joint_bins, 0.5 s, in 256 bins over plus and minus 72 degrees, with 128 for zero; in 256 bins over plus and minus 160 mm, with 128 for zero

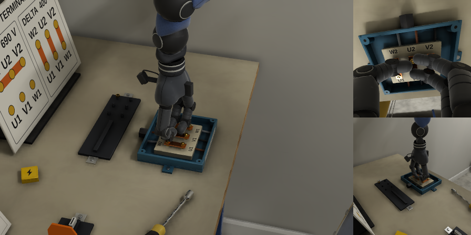R joints 116 32 -128 115 -61 13 -116, 679 -174 833, -5 -2 -100, 25 -97 0, 0, tips 0 -11 159, 15 10 161, -15 6 158. Torso joints 591. Base. Camera -25 680 1718, 50 -62 -60, -77 -64 2

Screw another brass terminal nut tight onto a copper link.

122 133 137 129 124 124 220 0 128 127 129 128 129 128 128 129 129 128 128 128 128
